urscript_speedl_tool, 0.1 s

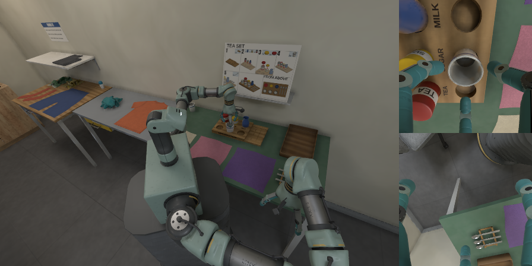R 238 695 312, 0 100 0, -18 0 98, 142, tips 0 -82 147, 71 41 147, -71 41 147. L 112 787 982, 0 100 0, -1 0 -100, 68, tips 0 42 146, 36 -21 146, -36 -21 146. Base. Camera 892, -8 66 75, 99 13 0

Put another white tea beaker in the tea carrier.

speedl(in_tool([0.000, 0.000, 0.000, 0.00, 0.00, 0.00]), a=5) # right
rq_move(0) # right
set_thumb([0.000, 0.000, 0.000]) # right
set_index([0.000, 0.000, 0.000]) # right
set_middle([0.000, 0.000, 0.000]) # right
speedl(in_tool([-0.109, -0.034, -0.027, 0.00, 0.00, -0.21]), a=5) # left
rq_move(132) # left
set_thumb([0.000, 0.000, 0.000]) # left
set_index([0.000, 0.000, 0.000]) # left
set_middle([0.000, 0.000, 0.000]) # left
set_base([0.000, 0.000, 0.00])
